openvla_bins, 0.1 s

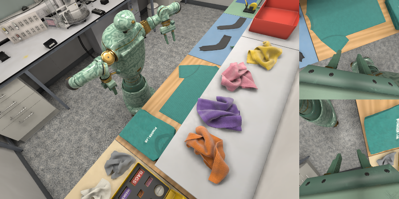R -252 -59 1020, 12 55 83, 73 52 -45, 48. L 169 -467 1176, 34 79 50, -91 41 -3, 48. Base. Camera 1054, -12 -55 -82

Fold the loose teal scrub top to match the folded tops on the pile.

132 129 129 128 128 127 111 129 130 130 128 130 131 112 128 128 128
